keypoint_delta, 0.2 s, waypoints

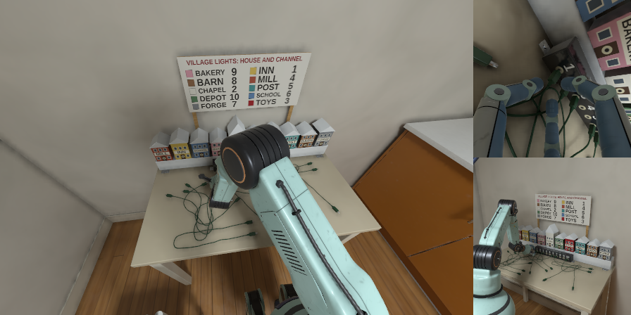R -91 661 521, -11 51 85, 83 -42 36, 28, tips 0 -22 147, 19 11 147, -20 11 147. Base. Camera 1503, 0 71 70, 100 0 0

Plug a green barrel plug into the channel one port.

R500511515504498502496502498t500500500i500500500m501500500
